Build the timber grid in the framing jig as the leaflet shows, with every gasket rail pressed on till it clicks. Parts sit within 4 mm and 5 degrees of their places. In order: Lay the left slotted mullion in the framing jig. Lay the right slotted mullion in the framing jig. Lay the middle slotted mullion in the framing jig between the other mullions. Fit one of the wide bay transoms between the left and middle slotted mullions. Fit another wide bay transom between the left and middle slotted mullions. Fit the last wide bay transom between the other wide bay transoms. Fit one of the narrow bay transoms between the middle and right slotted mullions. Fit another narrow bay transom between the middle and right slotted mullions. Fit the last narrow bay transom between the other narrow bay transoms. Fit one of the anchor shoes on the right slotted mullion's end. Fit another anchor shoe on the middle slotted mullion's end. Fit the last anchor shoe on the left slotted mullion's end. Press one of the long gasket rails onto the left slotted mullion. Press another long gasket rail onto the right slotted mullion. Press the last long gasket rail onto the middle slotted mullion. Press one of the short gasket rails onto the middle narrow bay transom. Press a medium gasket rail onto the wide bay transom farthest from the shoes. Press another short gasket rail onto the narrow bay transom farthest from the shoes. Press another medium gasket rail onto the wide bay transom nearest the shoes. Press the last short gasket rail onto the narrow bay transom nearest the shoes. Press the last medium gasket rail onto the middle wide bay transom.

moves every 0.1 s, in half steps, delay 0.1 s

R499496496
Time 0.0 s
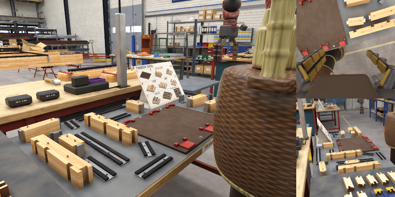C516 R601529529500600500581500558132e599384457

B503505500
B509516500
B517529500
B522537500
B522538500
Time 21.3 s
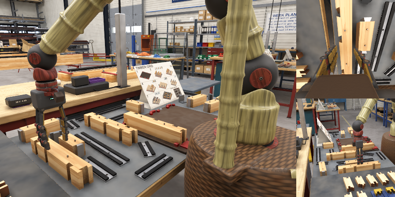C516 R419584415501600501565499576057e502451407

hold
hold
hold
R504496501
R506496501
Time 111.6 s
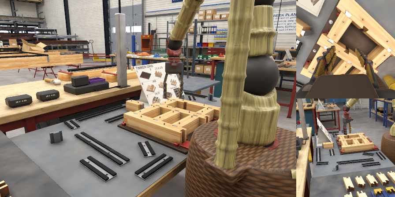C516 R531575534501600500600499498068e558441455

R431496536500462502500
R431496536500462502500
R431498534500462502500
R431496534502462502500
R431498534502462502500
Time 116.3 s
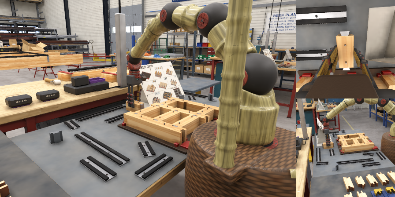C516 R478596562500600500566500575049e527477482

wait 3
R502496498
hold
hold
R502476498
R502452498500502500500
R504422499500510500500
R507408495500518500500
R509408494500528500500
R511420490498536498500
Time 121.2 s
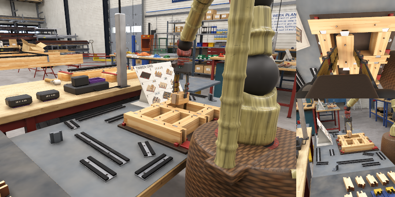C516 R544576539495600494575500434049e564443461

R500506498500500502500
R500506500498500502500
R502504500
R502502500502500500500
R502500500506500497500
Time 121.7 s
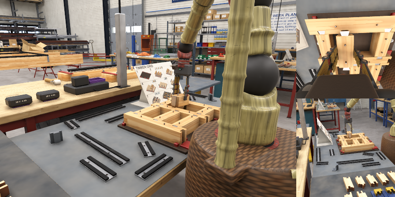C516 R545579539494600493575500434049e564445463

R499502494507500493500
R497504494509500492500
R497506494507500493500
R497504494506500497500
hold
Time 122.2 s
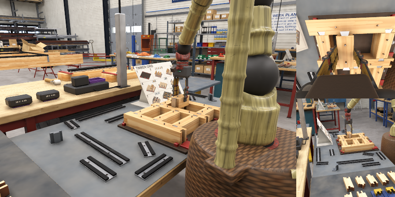C516 R544581538499600499575500434049e563444461

hold
hold
hold
R502508498500500498500
R502522498
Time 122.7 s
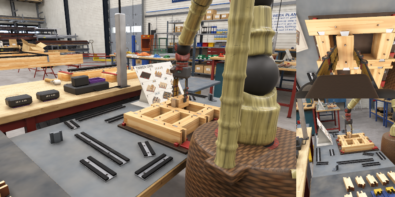C516 R544581538499600500575501434049e563444460

R500532498500500498500
R500532498
R501530496
R501526496
R501520496
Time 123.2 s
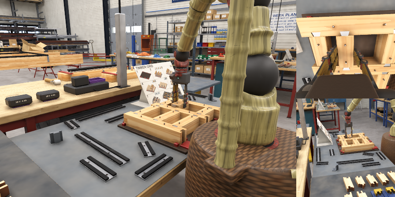C516 R544591538500600500575500434049e561448464

R502514498500500500514
R502506498
hold
hold
hold
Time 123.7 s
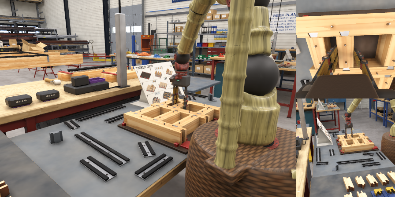C516 R544593538500600500575500434049e561450466

hold
hold
hold
hold
hold
R500476498
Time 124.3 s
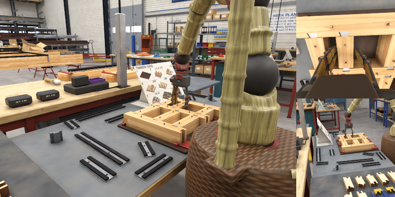C516 R544594538500600500575500434063e561450466

R500454500502500500505
R503430518502496500500
R508426533500492498500
R513444553498480500500
R514472562498468500500
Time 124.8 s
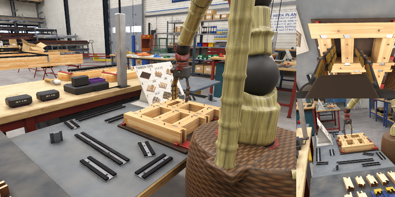C516 R545580543501600500578500437068e562446463

R517490564500462500500
R516492560502462500500
R515492556502462500500
R513492557502462500500
R513496557500462500500
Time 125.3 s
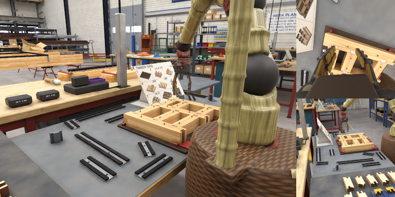C516 R549578560500600500594500467068e564451472

R514496559500462500500
R514498559502460500500
R513496557502460500500
R515496554502462500500
R515496556502462500500
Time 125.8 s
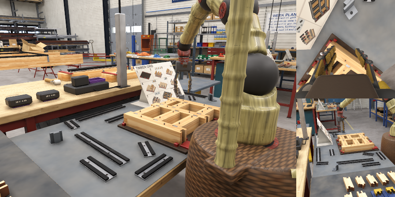C516 R553578576500600499600500502068e565459482

R515498556502462500500
R513498557502462500500
R513500557502462500500
R513502557502462500500
R515504556502462502500
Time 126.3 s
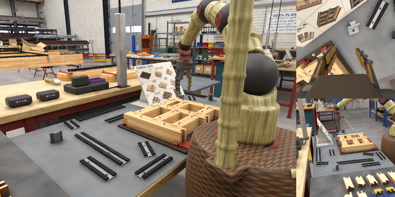C516 R557578591501600500593500537068e567470492

R516506558502462502500
R516520562502470500500
R514532561502480500500
R509540539
R504534513502498500500
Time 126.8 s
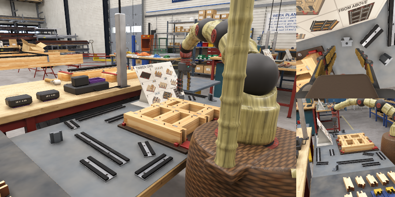C516 R561584608500600499580500560068e569490504

R502516498
hold
R499494494
hold
R499502496
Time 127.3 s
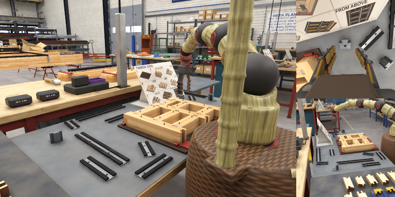C516 R561588609500600500580500560068e569495506

R497518496
R497538494
R497554494
R497556496
R499550496
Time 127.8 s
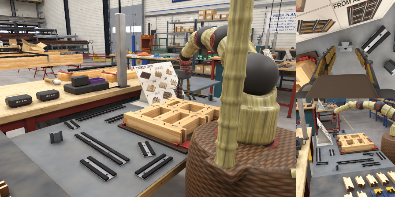C516 R561597609500600500580500560068e569499507

R499536496
R501516496
R499502494
R499494496
R499496496500500498469
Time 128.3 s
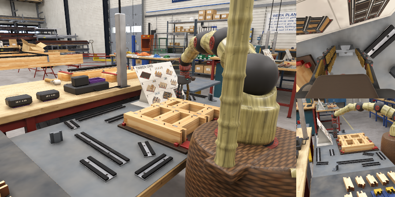C516 R561605609500600500580500560068e569504508

hold
R499496496
hold
hold
hold
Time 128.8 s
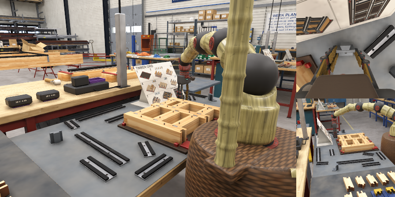C516 R561605609501600500580499560052e568504508

hold
hold
hold
hold
hold
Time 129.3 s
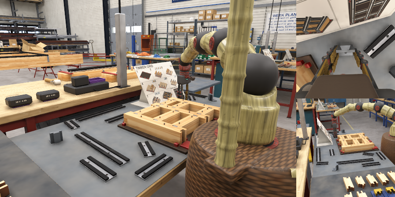C516 R561604609501600500580499560049e568504508

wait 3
R501496494
hold
R501494494
hold
hold
R499474496
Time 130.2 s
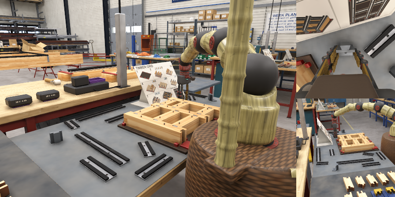C516 R561604608501600500580499560049e568504508

R501450494
R502416489
R508398476500498502500
R515396457500496502500
R524408439500494500500
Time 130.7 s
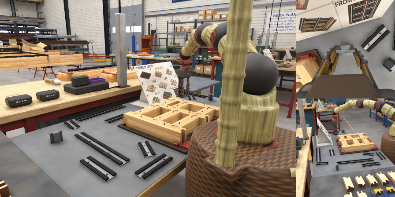C516 R561591607501600500580499561049e569493504

R533430419500494500500
R537448407498494500500
R542468398498494500500
R543480395498494500500
R543490393498494500500
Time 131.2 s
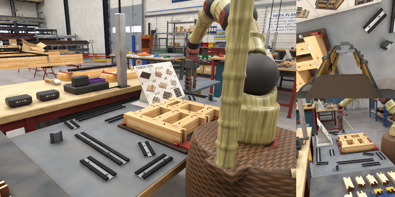C516 R570575586500600501576499565049e573464488

R543492393498494500500
R545494393498492498500
R543494393498492498500
R543494392498494500500
R543494393498494500500
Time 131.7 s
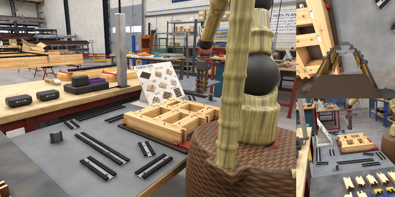C516 R582575559501600501572499569049e579448470

R545494393498494500500
R545496393498494500500
R545500393498494500500
R543504395500494498500
R539512404500496498500
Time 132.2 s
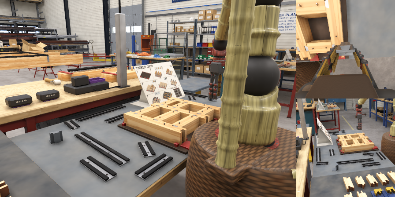C516 R594575531500600501568500573049e583438452

R535522415
R523530445498498500500
R508532476
R501520496
hold
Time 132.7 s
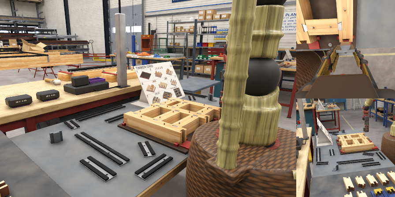C516 R601582514500600500566500575049e586436445

hold
hold
hold
R500500498502500500500
R500504500
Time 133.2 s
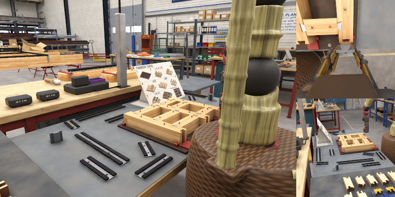C516 R601583514500600500566500575049e586436445

R500506498504500501500
R500506498
R500506498
R500506498500500500500
R500506498
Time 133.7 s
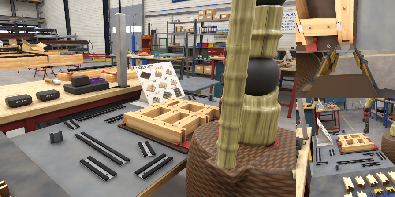C516 R601586514500600502566498575049e587438446

R500506498
R500504498
R500504498
R498502498
hold
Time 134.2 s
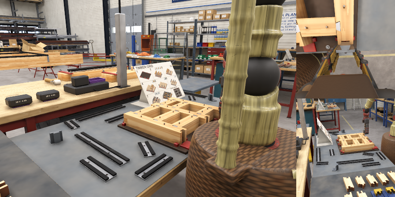C516 R602589514500600502566499575049e587439448

R499496496
hold
R499496496
R499502496
R500514498
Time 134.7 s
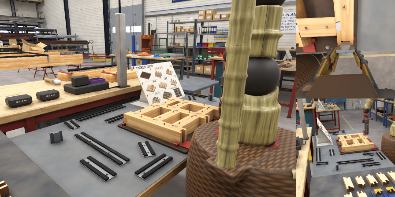C516 R601590514500600502566498575049e587439448

R500522498
R500526498
R500524498500500500500
R500522498
R500518498
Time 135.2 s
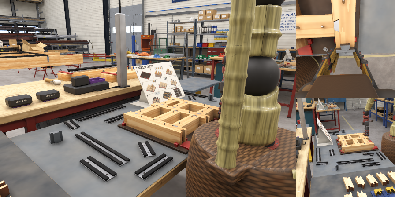C516 R601597514500600501566499575049e588443453

R500512498502500500512
R500506498500500500500
hold
hold
hold
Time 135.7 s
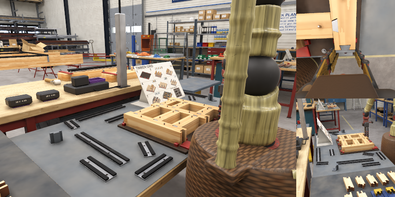C516 R601600514500600501566499575057e589445455

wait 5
R500498498
hold
hold
hold
R500476498
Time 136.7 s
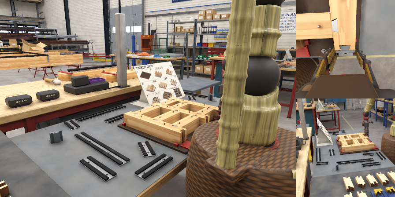C516 R601600515500600501566499575061e589445456

R500452498
R500420498
R491406495500500500506
R460416488
R423442478
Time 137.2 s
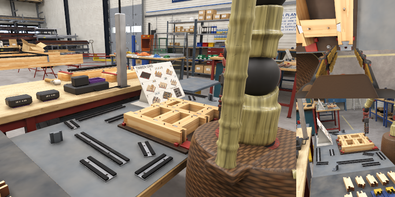C516 R600584514500600502566499575061e586438447

R398466474
R390482472498502500500
R388492470498504500500
R388496470500504502500
R387496468
